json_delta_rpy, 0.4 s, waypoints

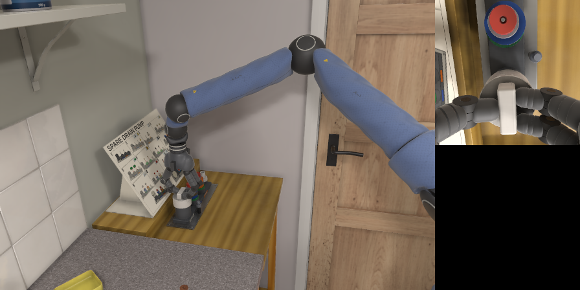R 703 -763 110, 1 0 -100, -86 50 -1, 12, tips 0 -18 158, 15 16 159, -15 19 160. Base. Camera 701 365 795, -11 -91 -40, -99 14 -4

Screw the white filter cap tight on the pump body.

{"arm": {"position": {"x": -0.8, "y": 0.1, "z": 0.2}, "rotation": {"roll": 0.1, "pitch": 0.0, "yaw": 3.7}, "grip": 0.07, "thumb": {"thumb_x": 0.0, "thumb_y": -1.1, "thumb_z": -0.1}, "index": {"index_x": 0.0, "index_y": 1.3, "index_z": 0.1}, "middle": {"middle_x": 0.0, "middle_y": -0.6, "middle_z": -0.3}}, "base": {"forward": 0.1, "left": 0.0, "turn_left": 0.0}}
